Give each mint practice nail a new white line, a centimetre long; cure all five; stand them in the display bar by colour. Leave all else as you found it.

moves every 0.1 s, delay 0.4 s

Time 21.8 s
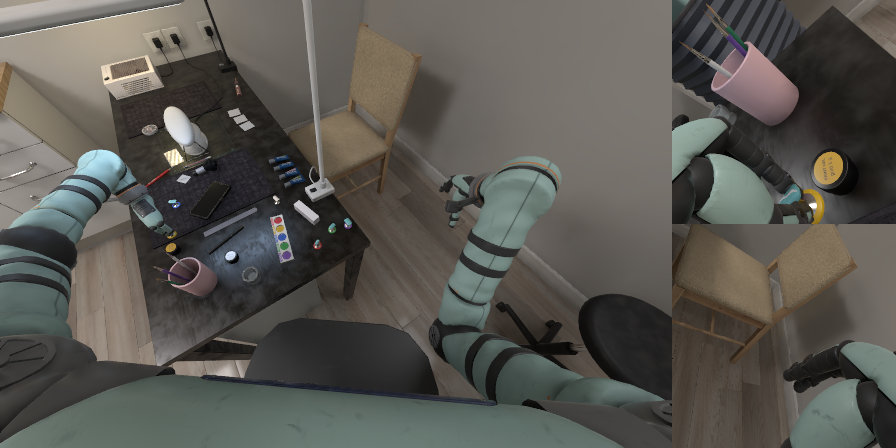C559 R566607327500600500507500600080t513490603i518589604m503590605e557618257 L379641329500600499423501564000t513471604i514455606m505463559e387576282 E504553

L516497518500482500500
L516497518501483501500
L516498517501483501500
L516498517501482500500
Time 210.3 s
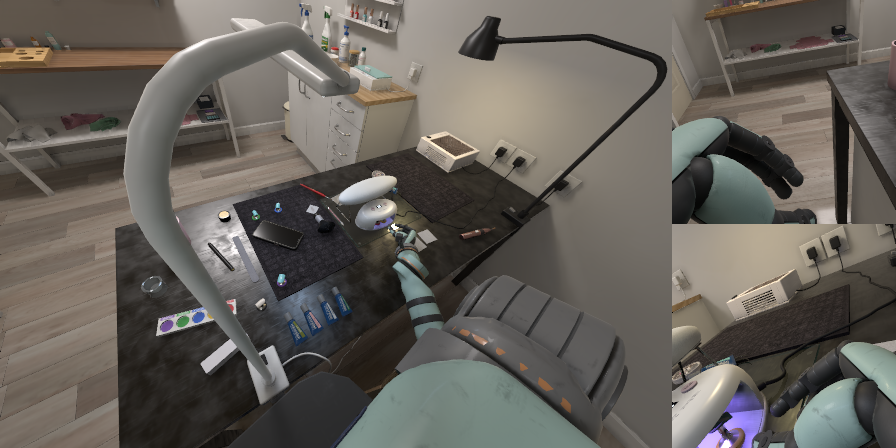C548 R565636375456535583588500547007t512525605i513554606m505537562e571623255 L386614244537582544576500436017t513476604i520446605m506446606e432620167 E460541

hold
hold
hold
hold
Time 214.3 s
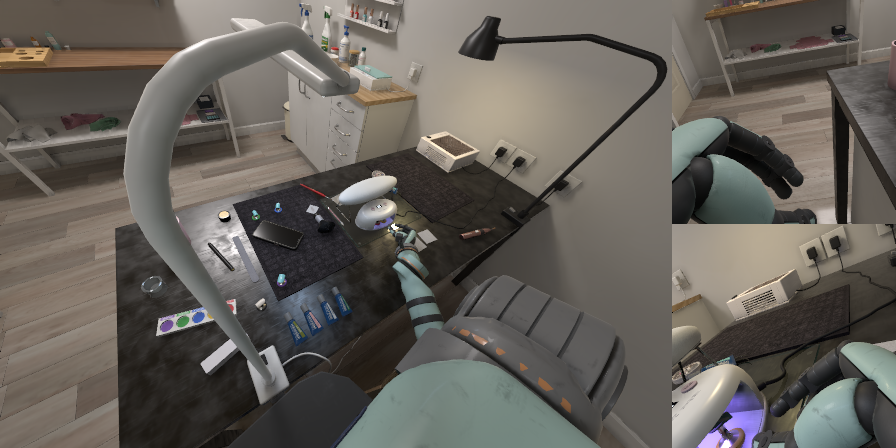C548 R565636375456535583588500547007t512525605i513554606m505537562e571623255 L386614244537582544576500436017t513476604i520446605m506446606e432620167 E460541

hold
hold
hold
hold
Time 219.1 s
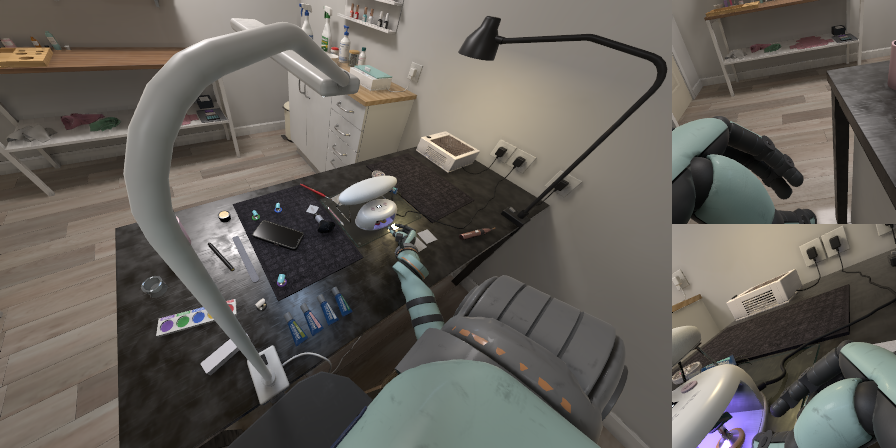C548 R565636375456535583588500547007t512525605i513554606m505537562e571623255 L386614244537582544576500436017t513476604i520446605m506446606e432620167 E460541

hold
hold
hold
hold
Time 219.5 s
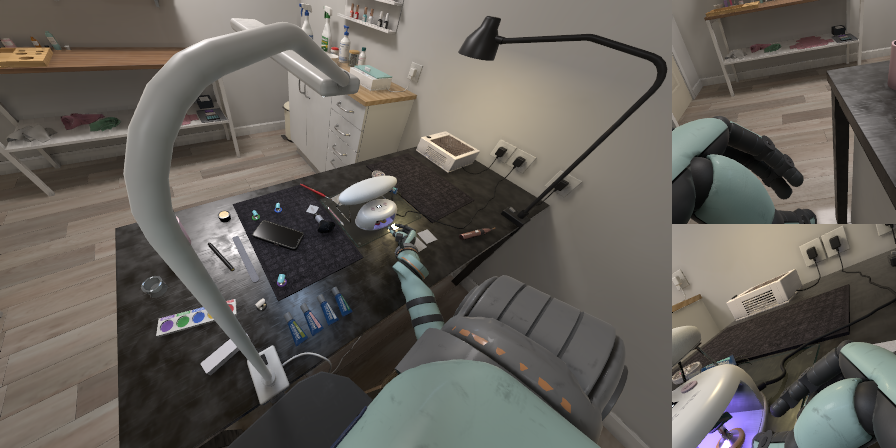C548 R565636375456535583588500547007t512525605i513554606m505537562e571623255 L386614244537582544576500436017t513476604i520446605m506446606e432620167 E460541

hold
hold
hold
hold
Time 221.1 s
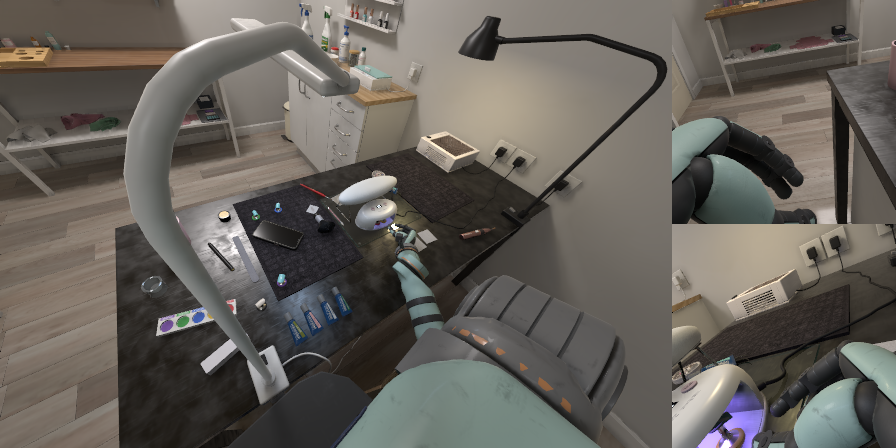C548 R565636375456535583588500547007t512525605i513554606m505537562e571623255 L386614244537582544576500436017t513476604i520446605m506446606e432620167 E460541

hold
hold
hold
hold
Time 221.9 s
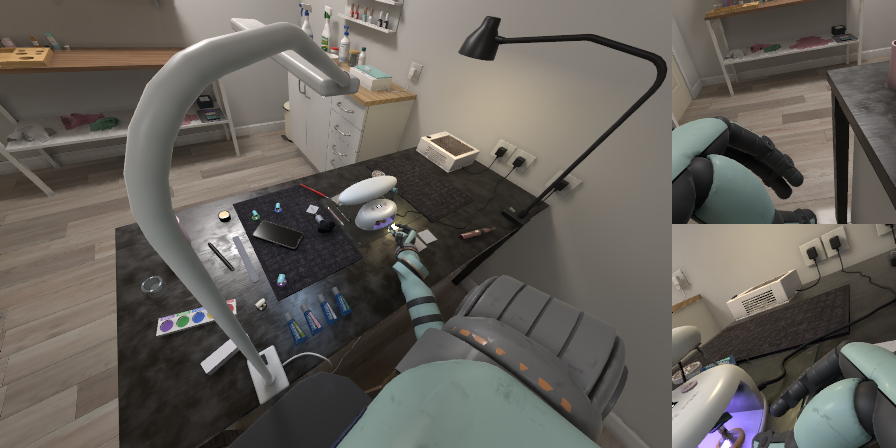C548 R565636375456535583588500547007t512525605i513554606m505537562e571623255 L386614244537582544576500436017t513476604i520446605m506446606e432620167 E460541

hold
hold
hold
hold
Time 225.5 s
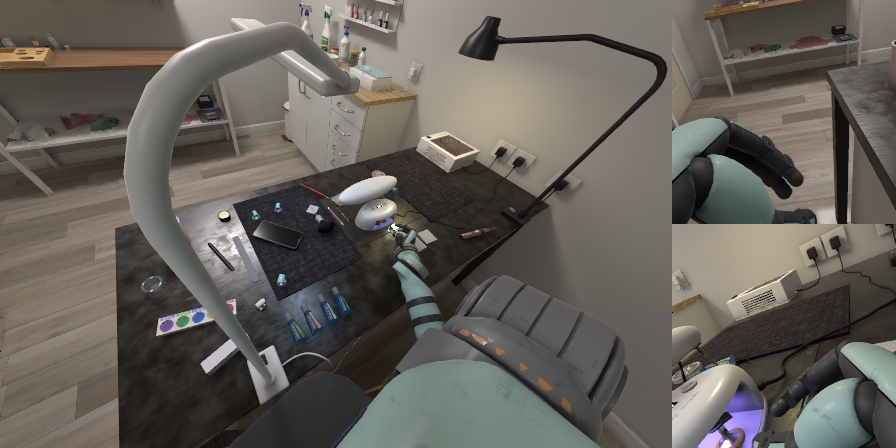C548 R565636375456535583588500547007t512525605i513554606m505537562e571623255 L386614244537582544576500436017t513476604i520446605m506446606e432620167 E460541

hold
hold
hold
hold
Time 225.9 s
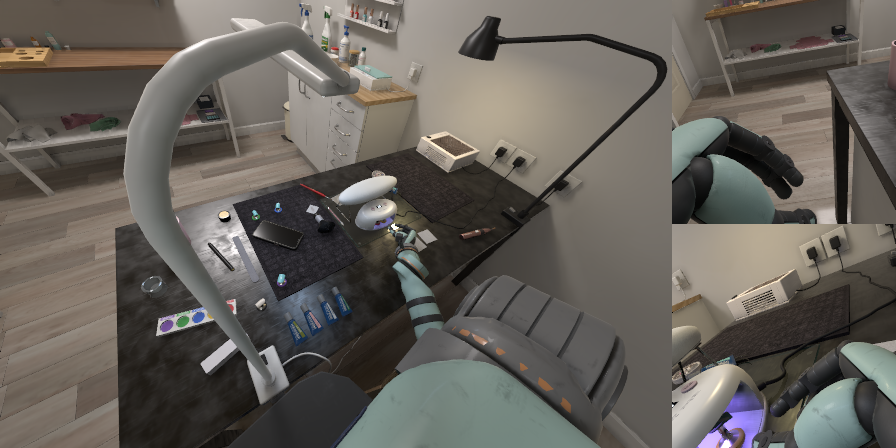C548 R565636375456535583588500547007t512525605i513554606m505537562e571623255 L386614244537582544576500436017t513476604i520446605m506446606e432620167 E460541

hold
hold
hold
hold
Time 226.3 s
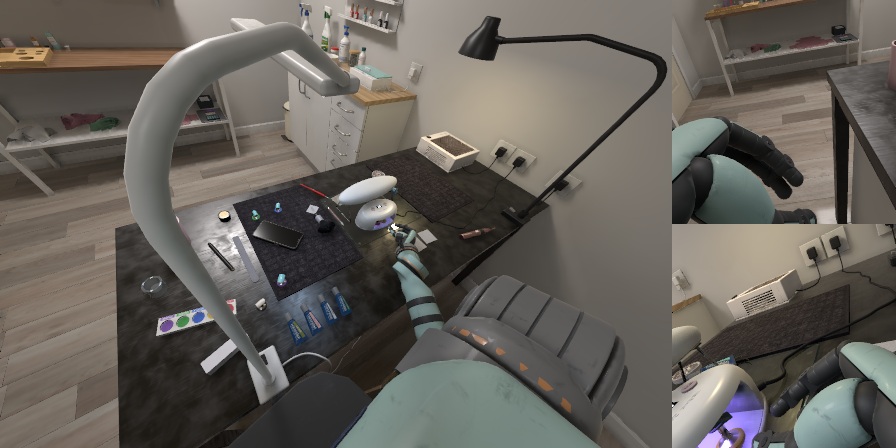C548 R565636375456535583588500547007t512525605i513554606m505537562e571623255 L386614244537582544576500436017t513476604i520446605m506446606e432620167 E460541

hold
hold
hold
hold
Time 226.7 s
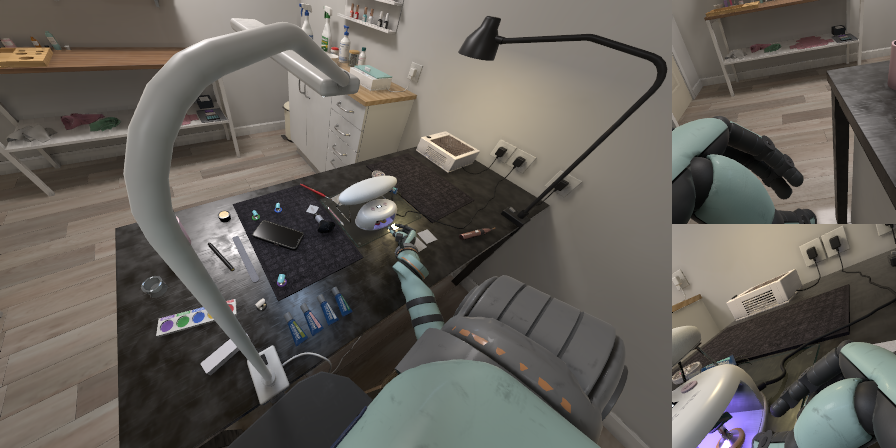C548 R565636375456535583588500547007t512525605i513554606m505537562e571623255 L386614244537582544576500436017t513476604i520446605m506446606e432620167 E460541

hold
hold
hold
hold
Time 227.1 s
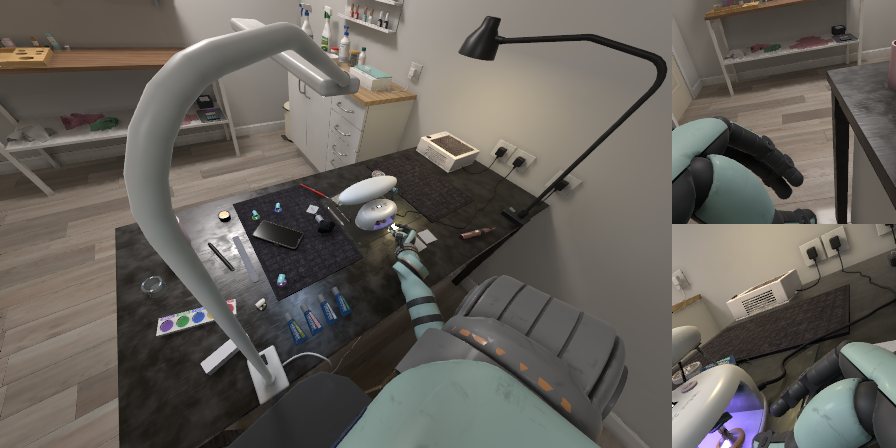C548 R565636375456535583588500547007t512525605i513554606m505537562e571623255 L386614244537582544576500436017t513476604i520446605m506446606e432620167 E460541

hold
hold
hold
hold
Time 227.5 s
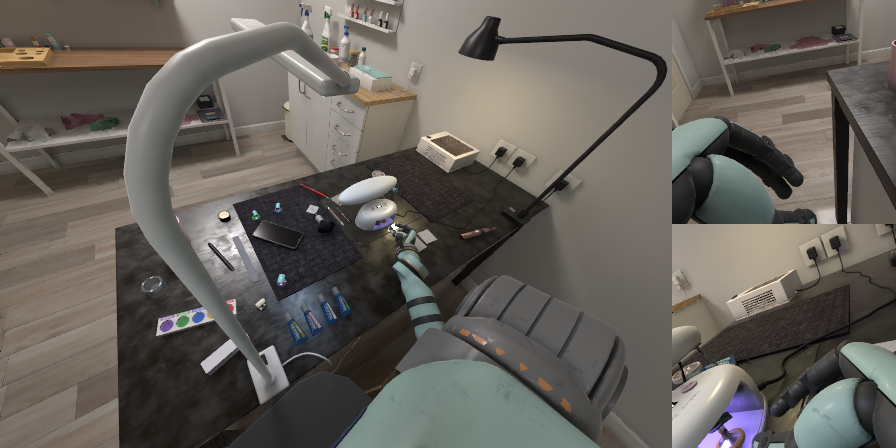C548 R565636375456535583588500547007t512525605i513554606m505537562e571623255 L386614244537582544576500436017t513476604i520446605m506446606e432620167 E460541

hold
hold
hold
hold
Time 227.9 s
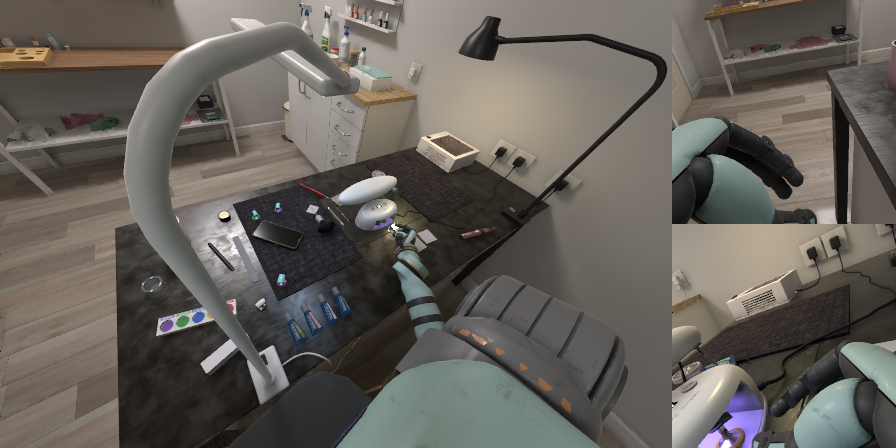C548 R565636375456535583588500547007t512525605i513554606m505537562e571623255 L386614244537582544576500436017t513476604i520446605m506446606e432620167 E460541

hold
hold
hold
hold
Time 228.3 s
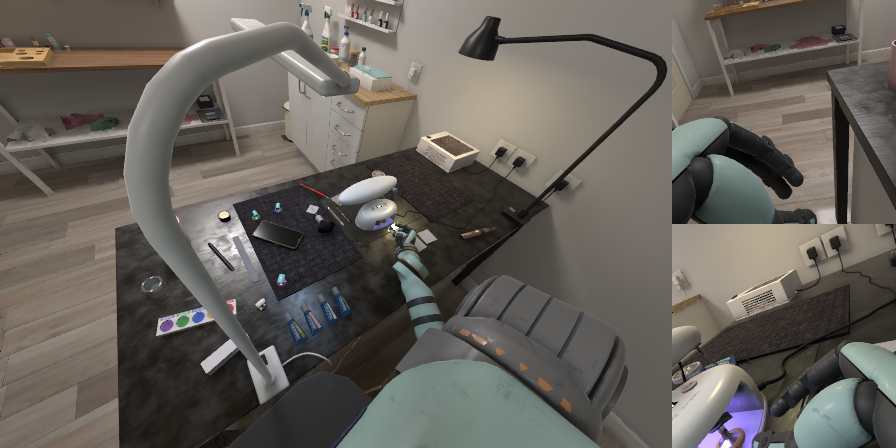C548 R565636375456535583588500547007t512525605i513554606m505537562e571623255 L386614244537582544576500436017t513476604i520446605m506446606e432620167 E460541

hold
hold
hold
hold
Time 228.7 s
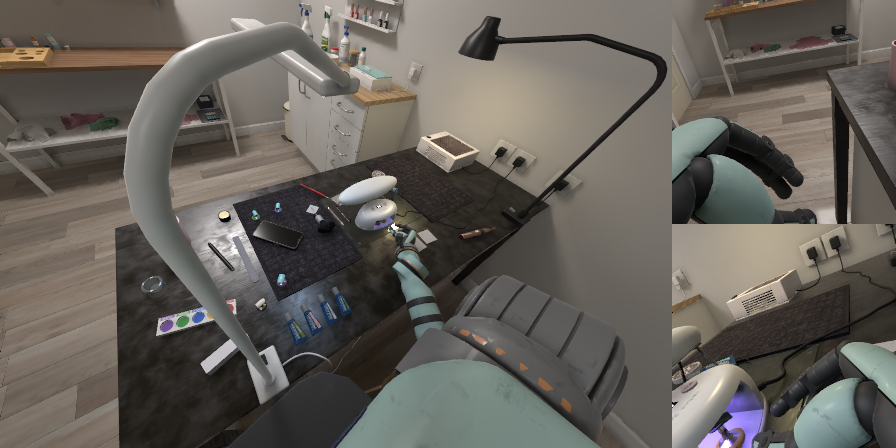C548 R565636375456535583588500547007t512525605i513554606m505537562e571623255 L386614244537582544576500436017t513476604i520446605m506446606e432620167 E460541

hold
hold
hold
hold
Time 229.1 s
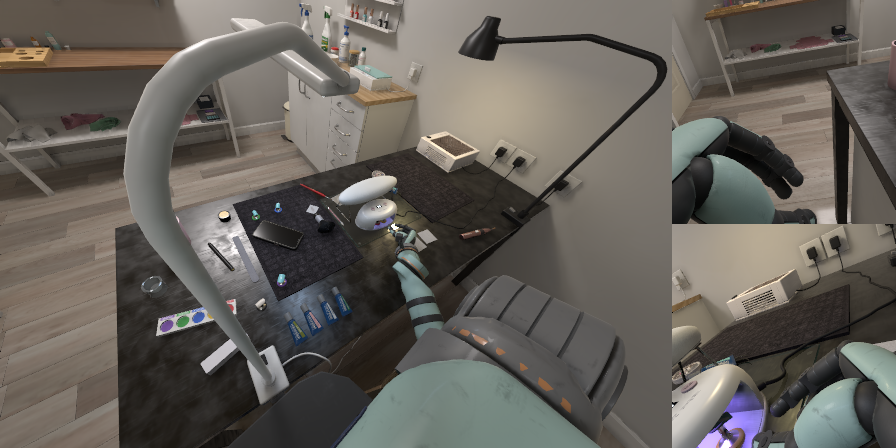C548 R565636375456535583588500547007t512525605i513554606m505537562e571623255 L386614244537582544576500436017t513476604i520446605m506446606e432620167 E460541

hold
hold
hold
hold
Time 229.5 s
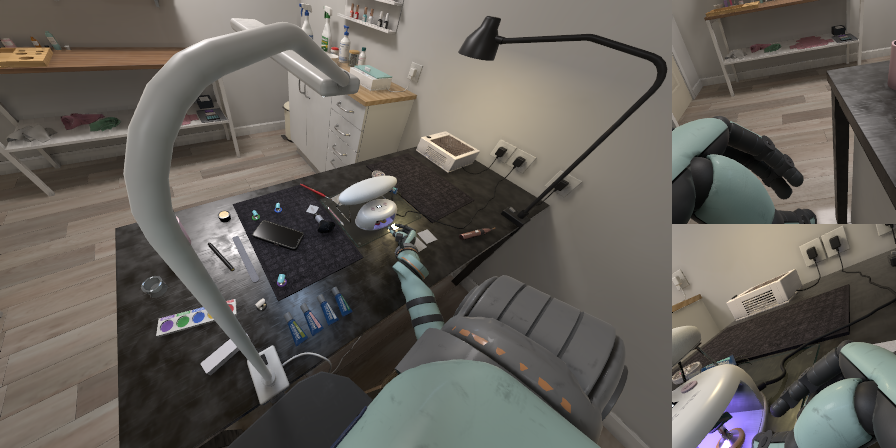C548 R565636375456535583588500547007t512525605i513554606m505537562e571623255 L386614244537582544576500436017t513476604i520446605m506446606e432620167 E460541

hold
hold
hold
hold
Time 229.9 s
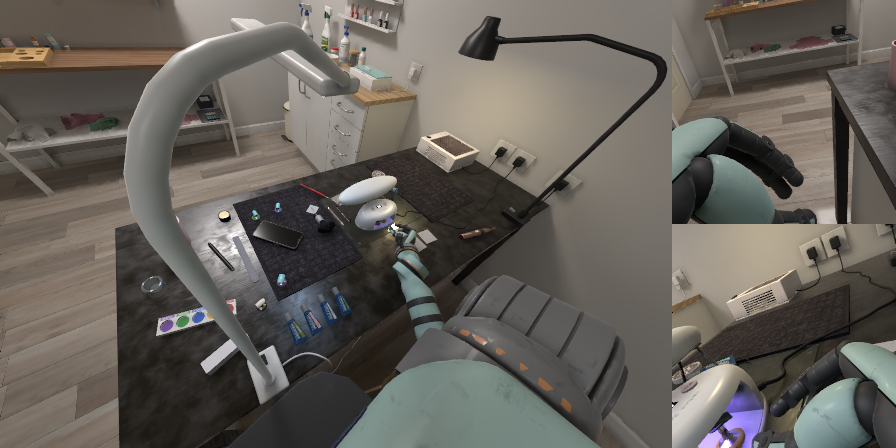C548 R565636375456535583588500547007t512525605i513554606m505537562e571623255 L386614244537582544576500436017t513476604i520446605m506446606e432620167 E460541

hold
hold
hold
hold
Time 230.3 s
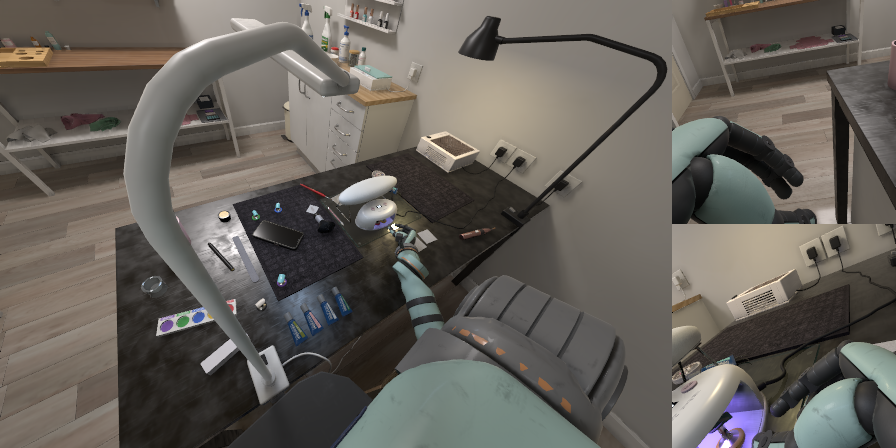C548 R565636375456535583588500547007t512525605i513554606m505537562e571623255 L386614244537582544576500436017t513476604i520446605m506446606e432620167 E460541

hold
hold
hold
hold
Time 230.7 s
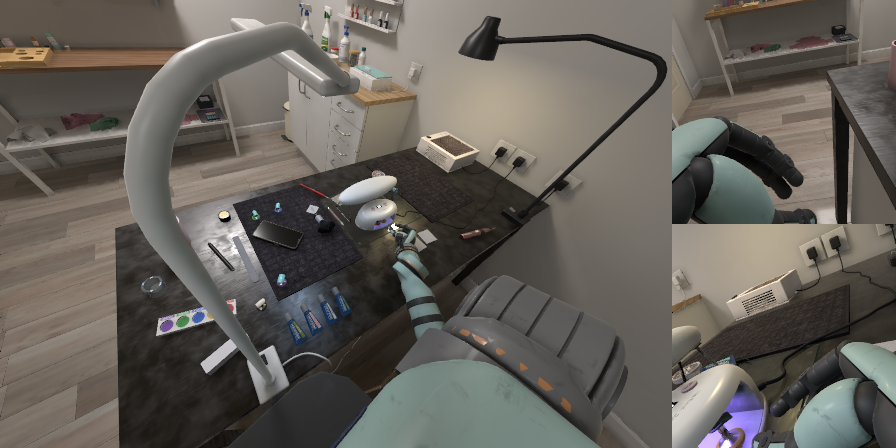C548 R565636375456535583588500547007t512525605i513554606m505537562e571623255 L386614244537582544576500436017t513476604i520446605m506446606e432620167 E460541

hold
hold
hold
hold
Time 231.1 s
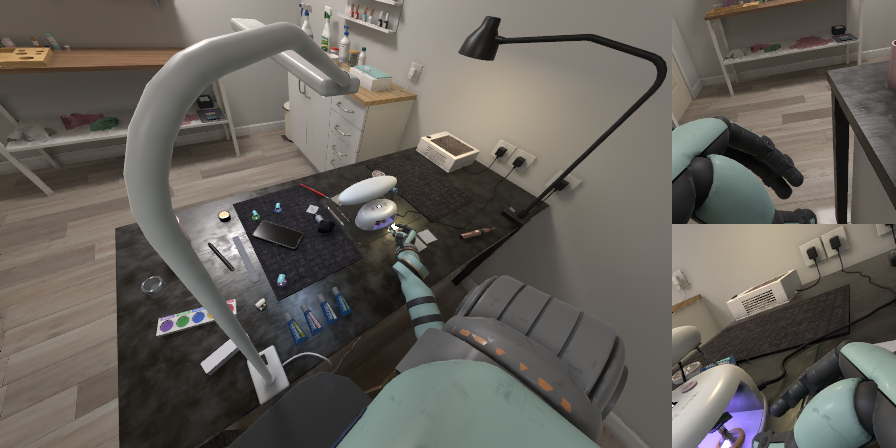C548 R565636375456535583588500547007t512525605i513554606m505537562e571623255 L386614244537582544576500436017t513476604i520446605m506446606e432620167 E460541

hold
hold
hold
hold
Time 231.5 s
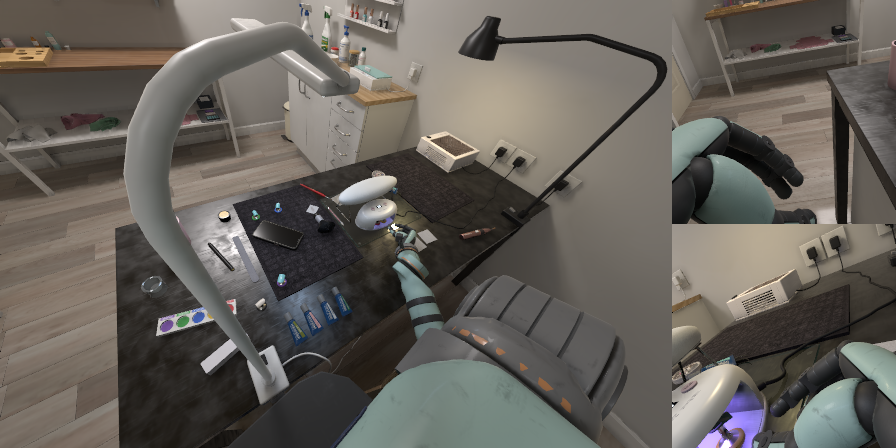C548 R565636375456535583588500547007t512525605i513554606m505537562e571623255 L386614244537582544576500436017t513476604i520446605m506446606e432620167 E460541

hold
hold
hold
hold
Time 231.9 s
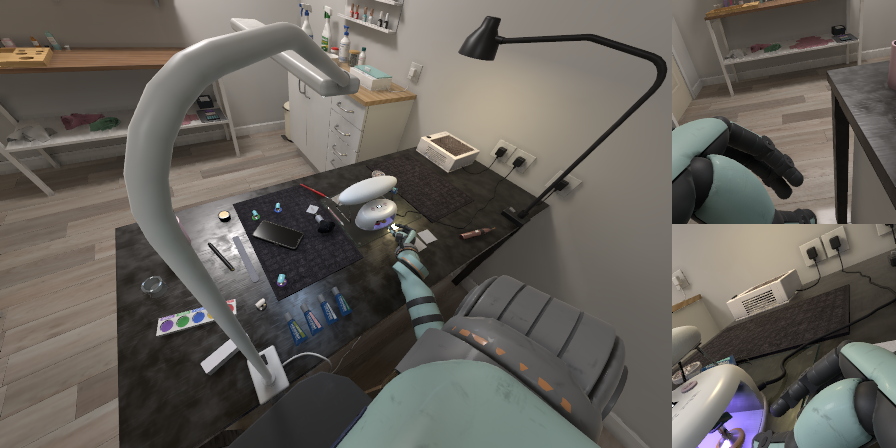C548 R565636375456535583588500547007t512525605i513554606m505537562e571623255 L386614244537582544576500436017t513476604i520446605m506446606e432620167 E460541

hold
hold
hold
hold
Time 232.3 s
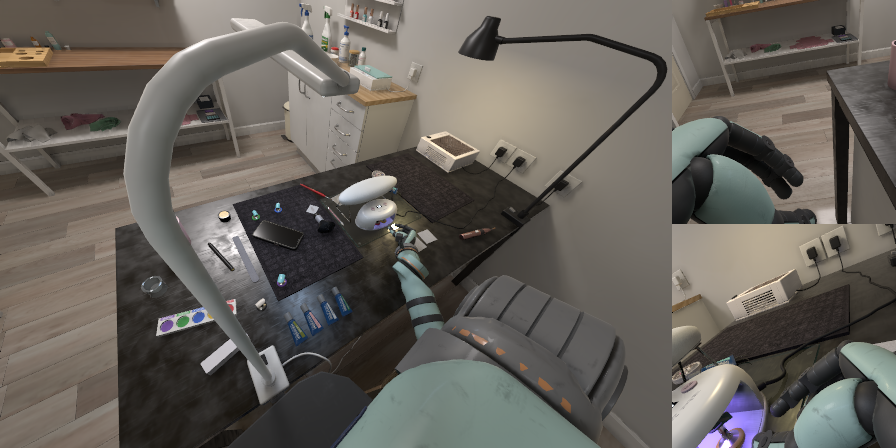C548 R565636375456535583588500547007t512525605i513554606m505537562e571623255 L386614244537582544576500436017t513476604i520446605m506446606e432620167 E460541

hold
hold
hold
R497500506
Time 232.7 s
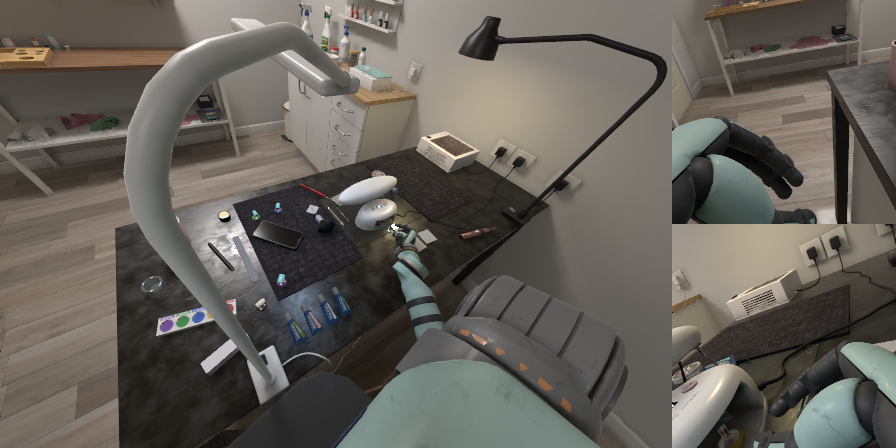C548 R565636375456535583588500547007t512525605i513554606m505537562e571623255 L386614244537582544576500436017t513476604i520446605m506446606e432620167 E460541

R493501512
R491502515
R492501515
R493499512
R495499510
R497499507
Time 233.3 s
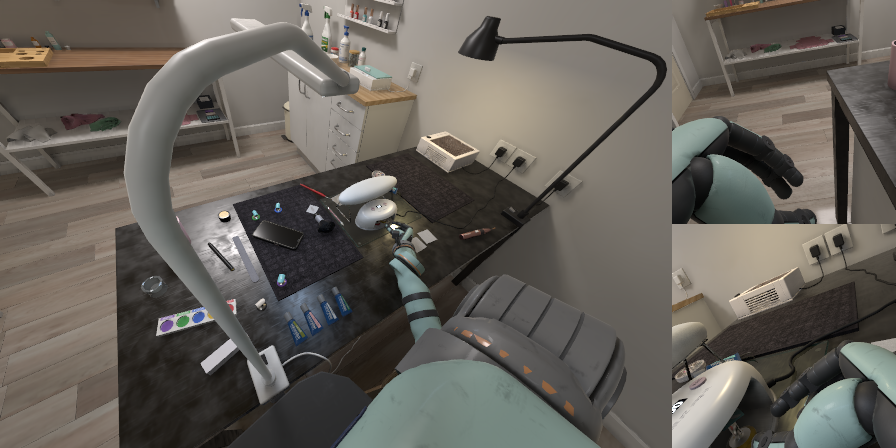C548 R563637379456534583588500547007t512525605i513554606m505537562e569624258 L386614244537582544577500436017t513476604i520446605m506446606e431620167 E460541

R497499505
hold
hold
hold
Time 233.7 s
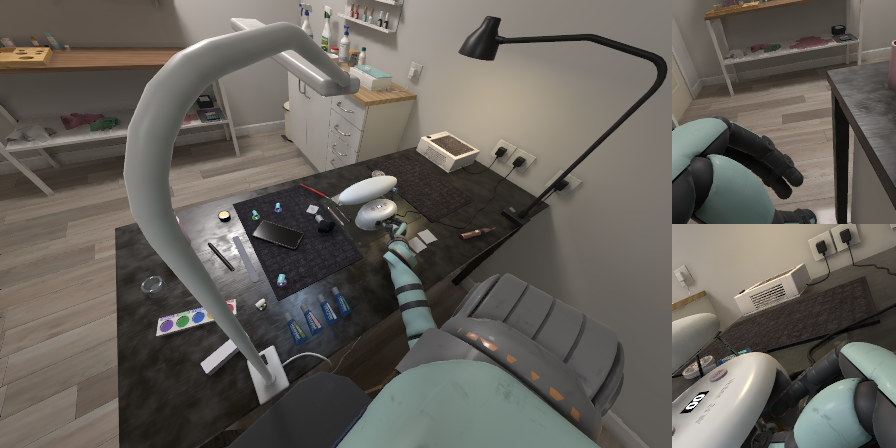C548 R560638384456534583588500547007t512525605i513554606m505537562e566625263 L386614244537582544576500436017t513476604i520446605m506446606e432620167 E460541

Rt501507500i501494500
hold
Rt500507500i501494500
Rt500507499i501494499
Rt500504499
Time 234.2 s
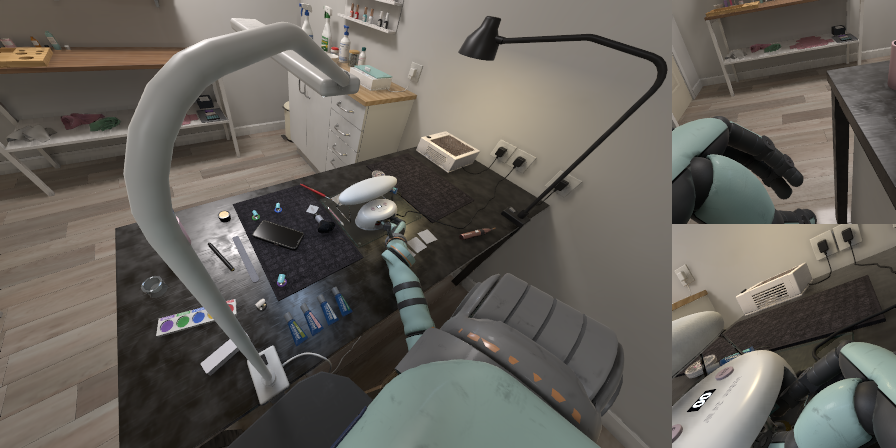C548 R559638385456535583588500547007t512526605i513554606m505537562e565625265 L386614244537582544576500436017t513476604i520446605m506446606e432620167 E460541

Rt500504498i500495498m500500499
Rm500500498
Rm500500497
hold
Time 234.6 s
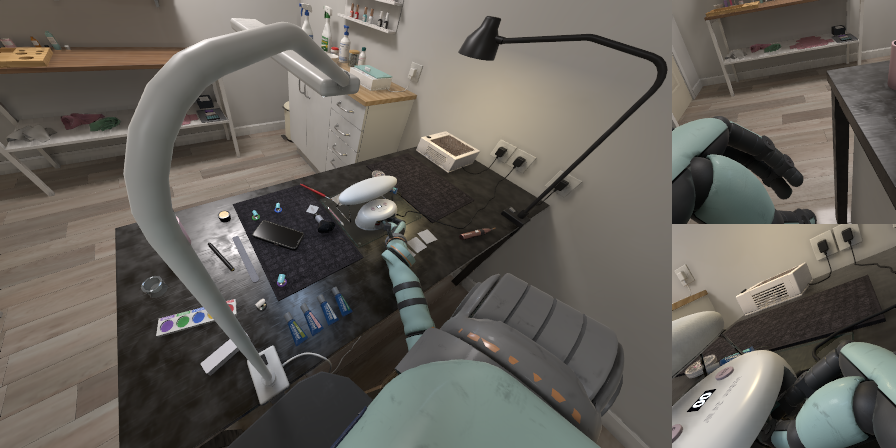C548 R559638385456535583588500547000t513532605i514549606m505537562e565625265 L386614244537582544576500436017t513476604i520446605m506446606e432620167 E460541

R501498500
R501496500
R501496498
R502497496
R504498492
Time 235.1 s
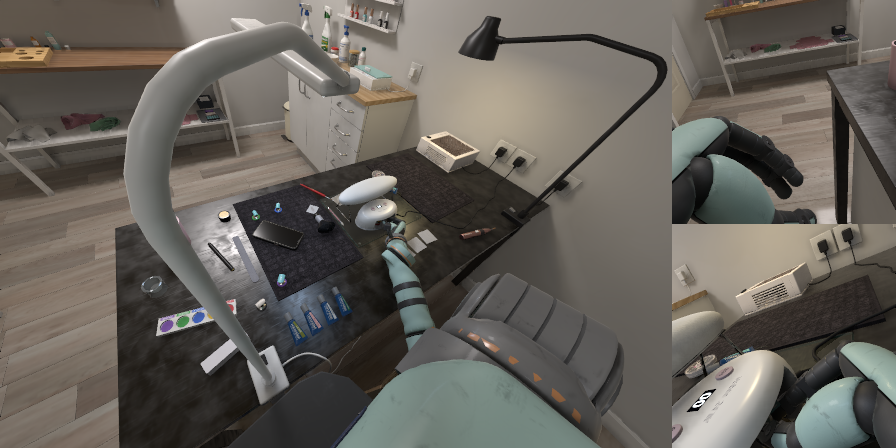C548 R559638385456535583588500547000t513532605i513548606m505537559e565625265 L386614244537582544576500436017t513476604i520446605m506446606e432620167 E460541

R508498486e509497487
R508496477501498500500e514495478
R506493467501496500500e517492469
R500491461500493500500
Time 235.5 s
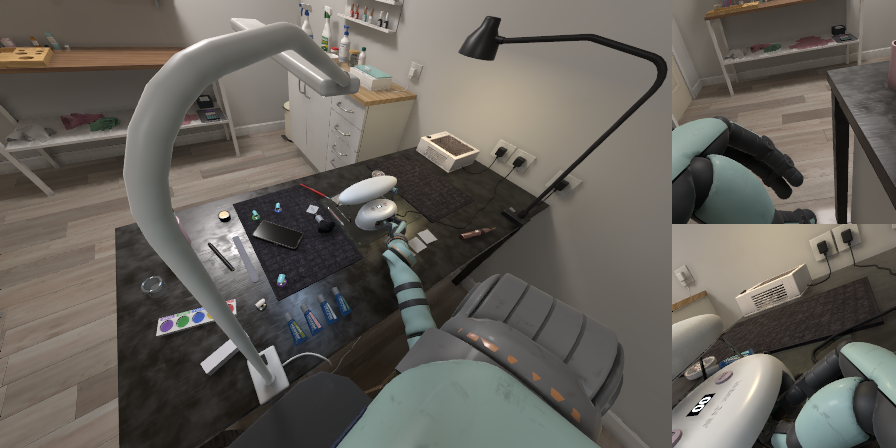C548 R560637384456535583588500547000t513532605i513548606m505537559e566625264 L386614244537582544576500436017t513476604i520446605m506446606e432620167 E460541

R491489458499490500500
R481490460499487499500
R473492465499485499500
R466495474499483499500
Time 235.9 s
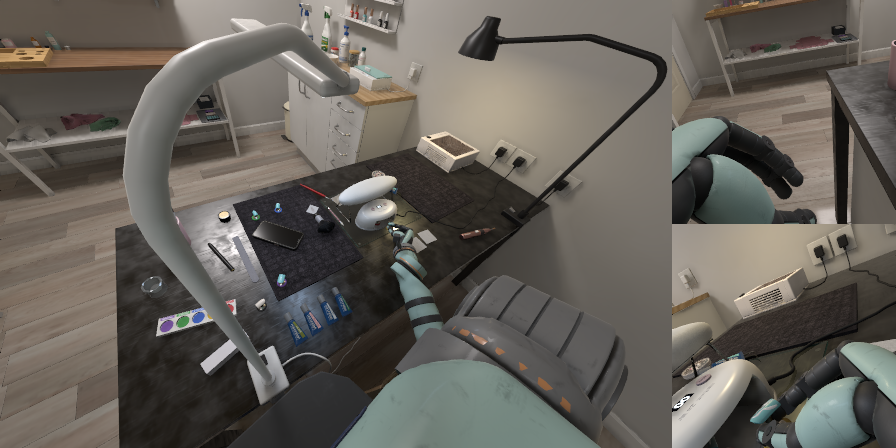C548 R562635373453534581586499551000t513532605i513548606m505537559e571623254 L386615244537582544576500436017t513476604i520446605m506446606e432620167 E460541

R460498485499482500500e523490504
R457501497499483500500e519497519
R456504508499485499500e513503532
R460506515499487499500
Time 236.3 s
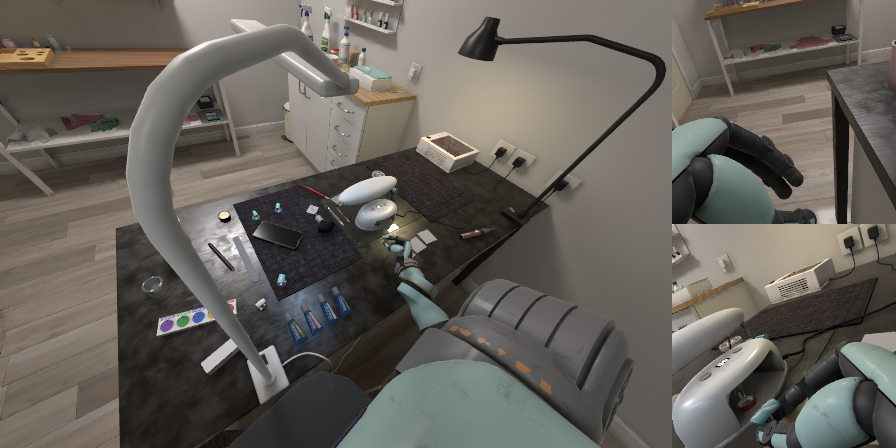C547 R552632356439537570575499566000t513532604i513547606m505537559e580616240 L386615244537582544577500436017t513476604i520446605m506446606e432620168 E460541

R467505516499490499500
R477506512499493499500
R487508506500496500500
R494508502500498500500
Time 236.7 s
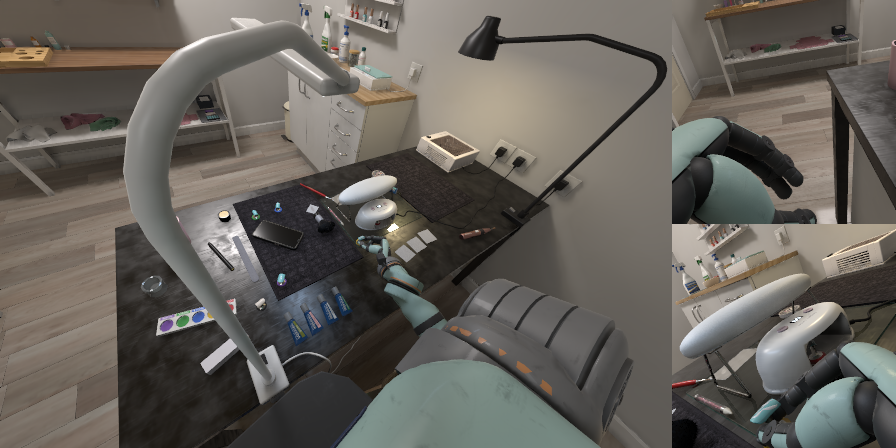C548 R535633355426538555559499580000t513532604i513547606m505537559e587615247 L386614244537582544576500436017t513476604i520446605m506446606e431620167 E460541

R498506501
R499503501
R500501500
hold
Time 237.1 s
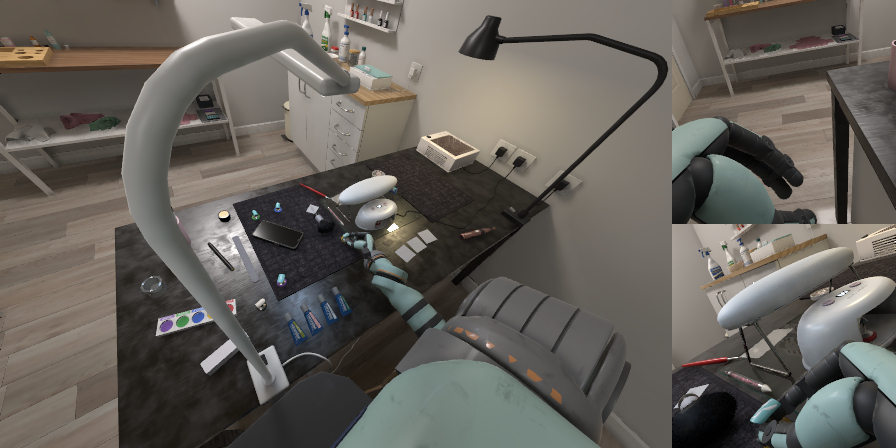C548 R524637360420539546550500586000t513532604i513547606m505537559e586617257 L386614244537582544576500436017t513476604i520446605m506446606e431620167 E460541

hold
hold
Rt501502500i501498500
Rt501500500i500499500
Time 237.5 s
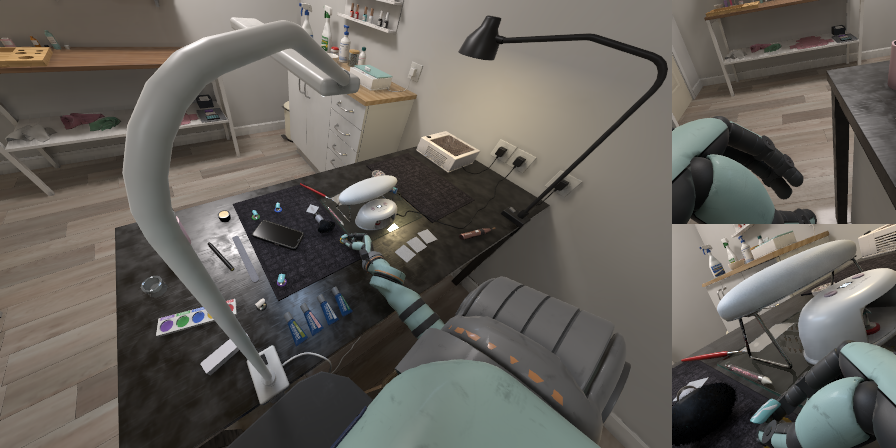C548 R523639360420540546550500587000t513532604i513547606m505537559e585618258 L386614244537582544576500436017t513476604i520446605m506446606e431620167 E460541

Rt500499500i500501500
Rt500498500i500502500
Rt500498500i500503500
Rt500497500
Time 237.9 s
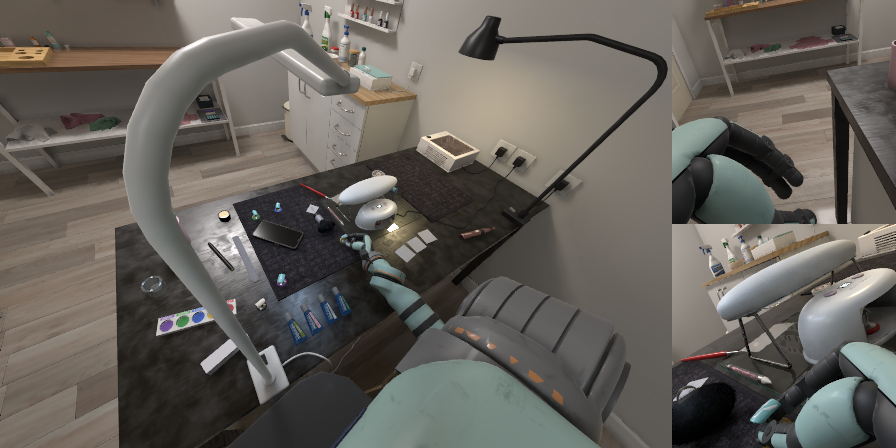C548 R523639360420540546550500587000t513532605i513548606m505537559e585618258 L386614244537582544576500436017t513476604i520446605m506446606e431620167 E460541

Rt500493500i499506500m500500501
Rm500500502
hold
Rm500500502
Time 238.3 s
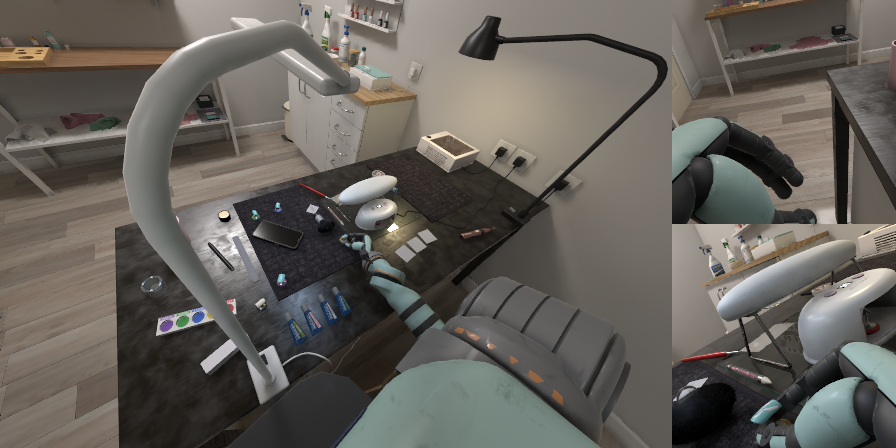C548 R523639360420540546550500587001t513530605i513550606m505537559e585618258 L386614244537582544576500436017t513476604i520446605m506446606e431620167 E460541

hold
hold
hold
hold
hold
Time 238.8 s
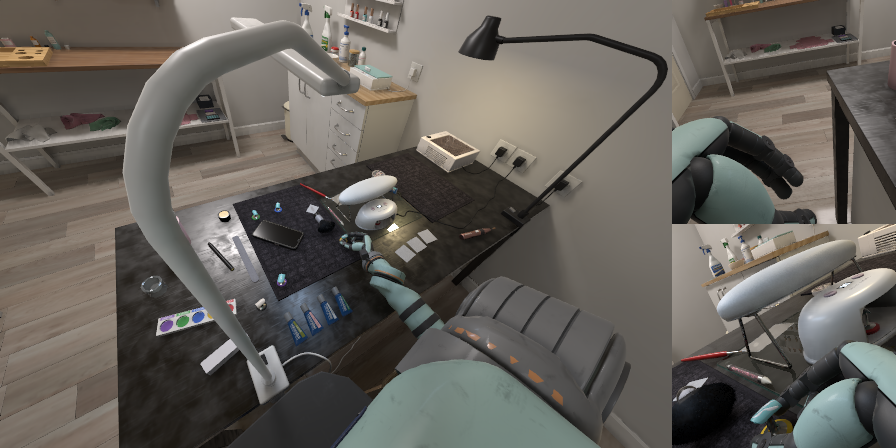C548 R523639360420540546550500587010t513523605i513556606m506537562e585618258 L386614244537582544576500436017t513476604i520446605m506446606e431620167 E460541

hold
R504498497
R510498494
R517496491
R521490488
R520487488
R516487490
R511490493
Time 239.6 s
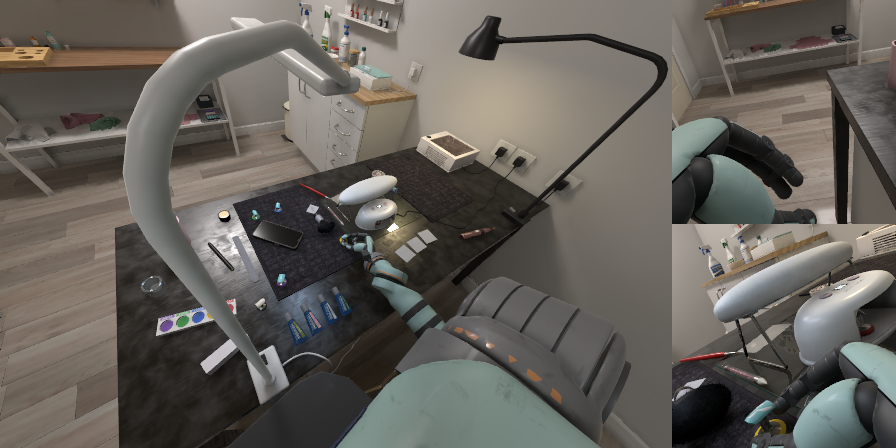C548 R525639359421540546550500587010t513523605i513556606m506537562e587617256 L386614244537582544576500436017t513476604i520446605m506446606e432620167 E460541

hold
hold
hold
R509499505500504501500t500502500i500497500
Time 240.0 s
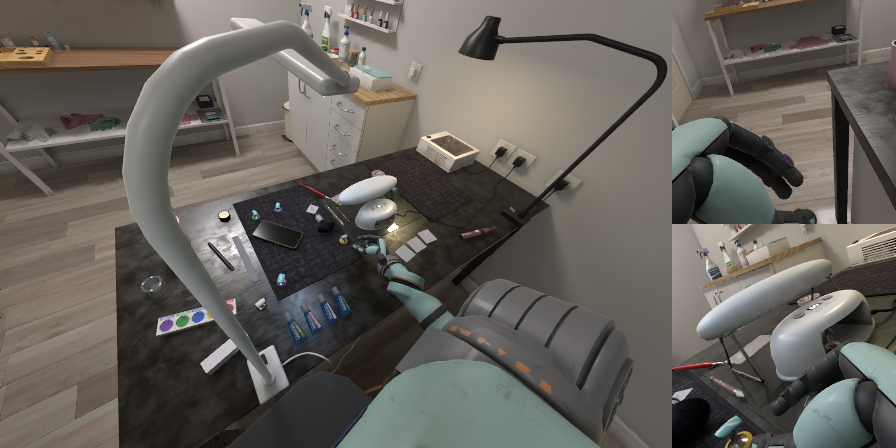C548 R533634355421540546550500587010t513523605i513556606m506537562e594612251 L386614244537582544576500436017t513476604i520446605m506446606e431620167 E460541

R518500511501508501500e493504498
R525501515501511501500
R529502519501513502500
R531503520502515502500i500501500
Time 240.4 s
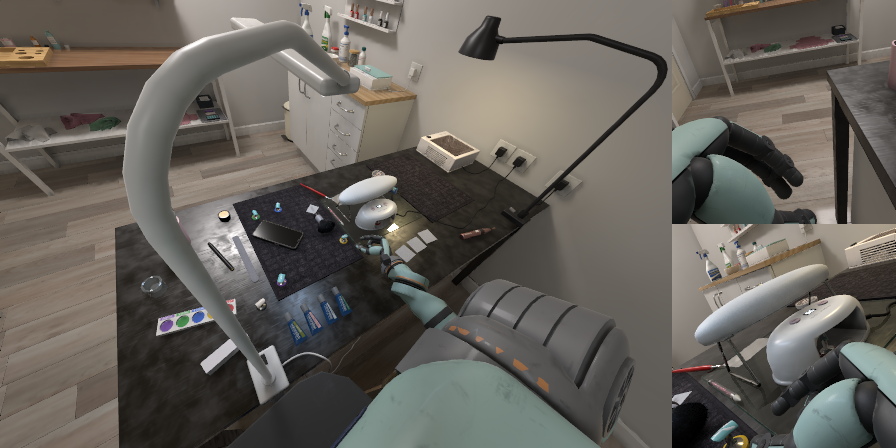C548 R534634354420540546550500587010t513523605i513556606m506537562e595611250 L386614244537582544576500436017t513476604i520446605m506446606e431620167 E460541

R530502520502515501500
R527502518501514501500
R524502515501512501500i500500499
R518501511501509501500e487507506
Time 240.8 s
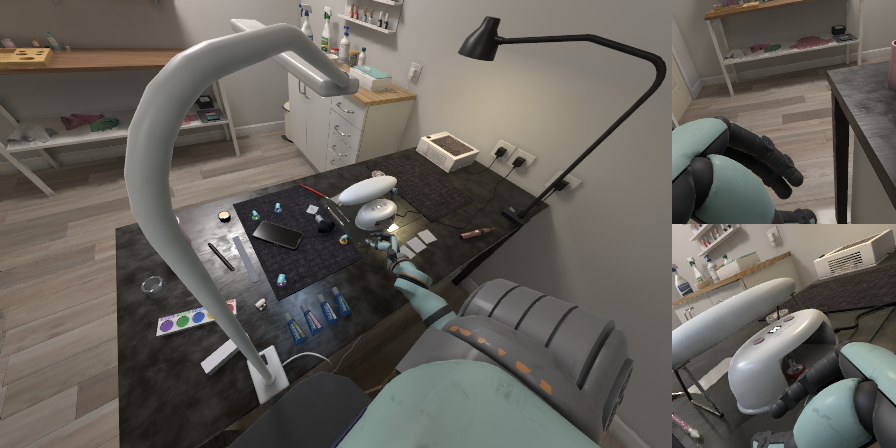C548 R545635361427537558562500578007t513525605i513553606m506537562e590614250 L386615244537582544577500436017t513476604i520446605m506446606e431620168 E460541

R512499508501507501500
R507499504500504500500
hold
hold
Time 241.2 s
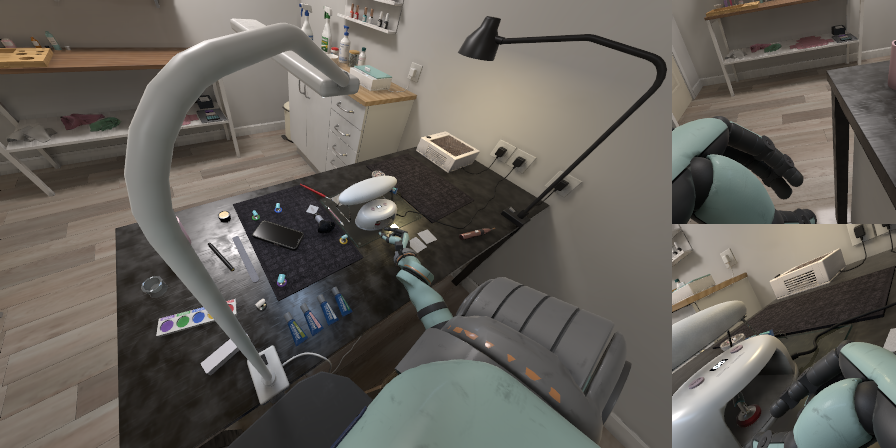C548 R557636370440535572577500564007t513525605i513553606m506537562e581619252 L386615244537582544577500436017t513476604i520446605m506446606e432620167 E460541

hold
R496499506
R491500512
R489501515
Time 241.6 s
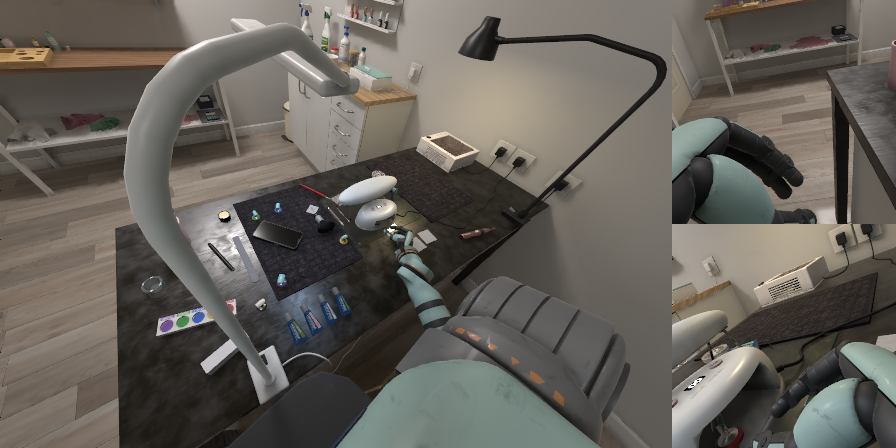C548 R560636372444534575580500560007t513525605i513553605m506537562e579620253 L386615244537582544576500436017t513476604i520446605m506446606e432620167 E460541

R490501514
R491500512
R493499510
R495499507
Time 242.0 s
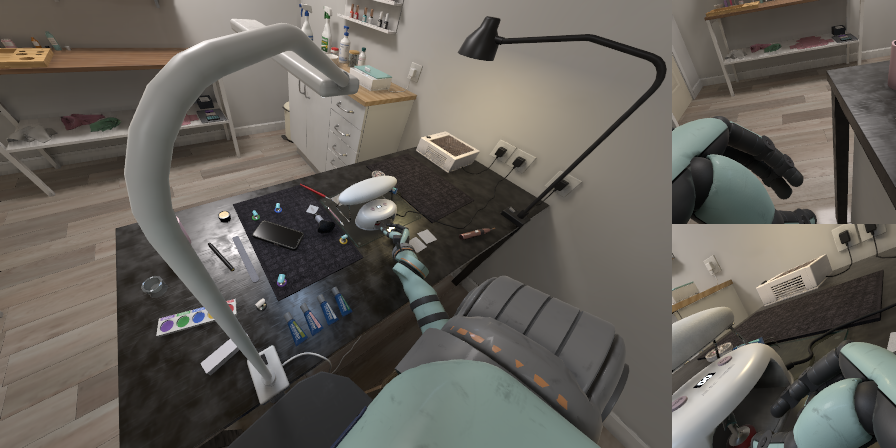C548 R558637376444534575580500560007t513525605i513553605m506537562e577621256 L386615244537582544577500436017t513476604i520446605m506446606e432620167 E460541

R497499504
R498499502
hold
hold
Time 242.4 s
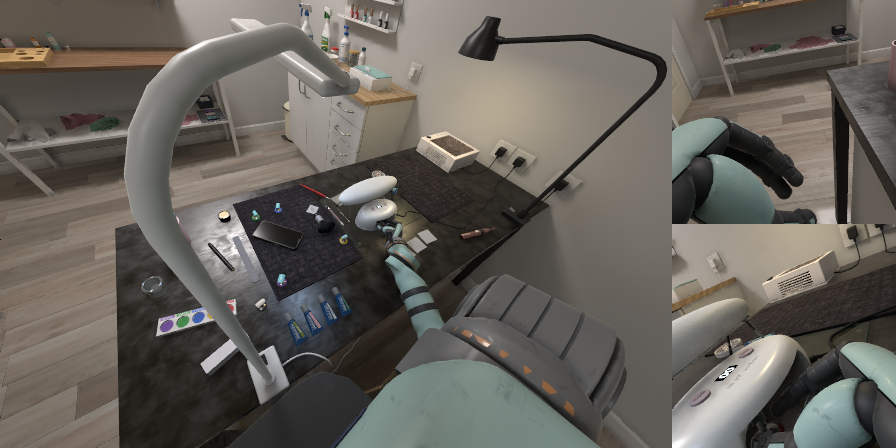C548 R554638381444534575580500560007t513525605i513553605m506537562e574623262 L386614244537582544576500436017t513476604i520446605m506446606e432620167 E460541

hold
Rt500506500i500496501
R502499499
Rt500506500i501495500
Rt500506499i501493499
Rt500506499i501493499
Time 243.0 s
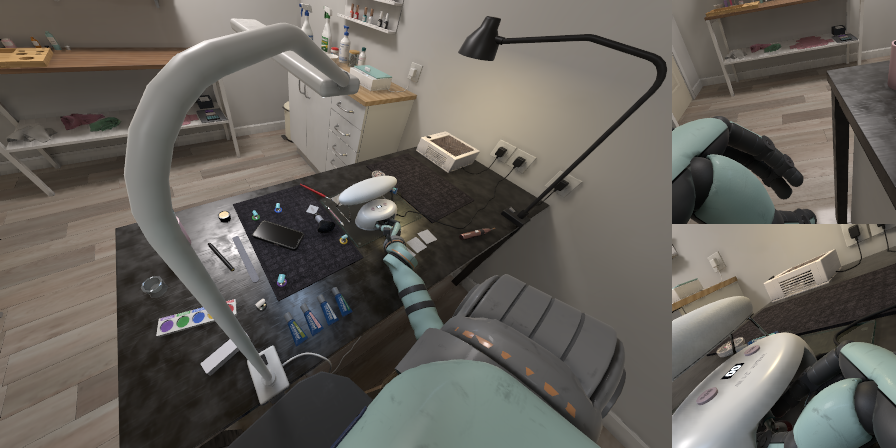C548 R553638382444534575580500560007t513525605i513553605m506537562e573623263 L386615244537582544576500436017t513476604i520446605m506446606e432620167 E460541

Rt500503499i500497499
Rt500504498i500496498m500500498
hold
Rm500500497
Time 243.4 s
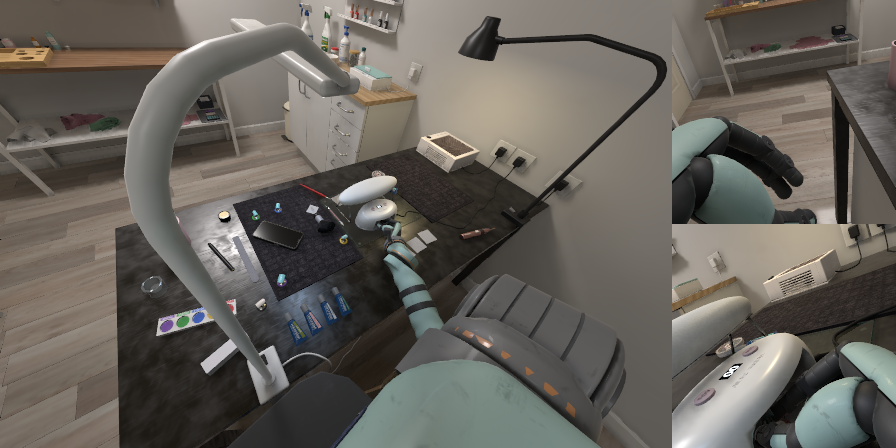C548 R553638382444534575580500560000t513531605i513548606m506537562e573623263 L386615244537582544576500436017t513476604i520446605m506446606e432620167 E460541

hold
hold
hold
R500497500
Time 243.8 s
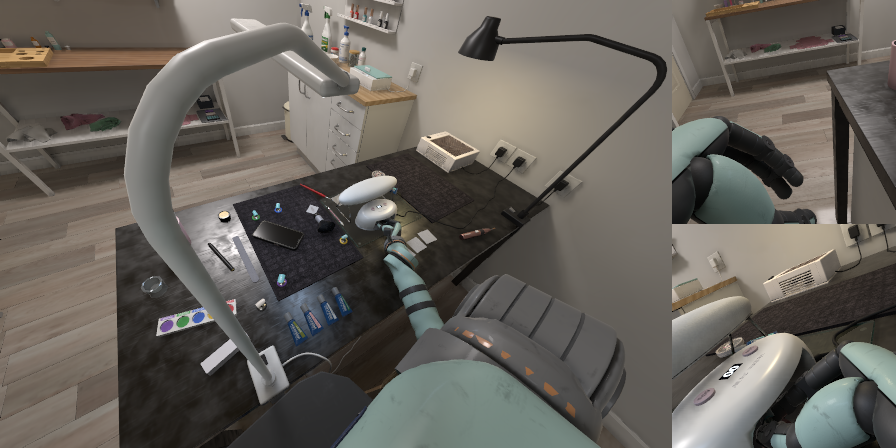C548 R553638382444534575580500560000t513532604i513548605m506537561e573623263 L386615244537582544576500436017t513476604i520446605m506446606e432620167 E460541

R500496499
R502497498
R504498495
R508497489
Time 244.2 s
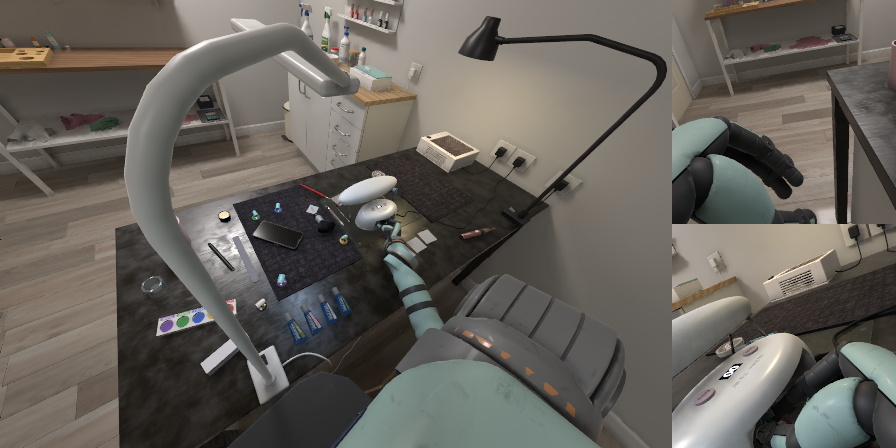C548 R553638382444534575580500560000t513532604i513547605m506537559e573623263 L386615244537582544576500436017t513476604i520446605m506446606e432620167 E460541

R510496483e510496484
R505493475500498500500e514493477
R495488468501495500500e514491473
R481487467501492500500e511491473
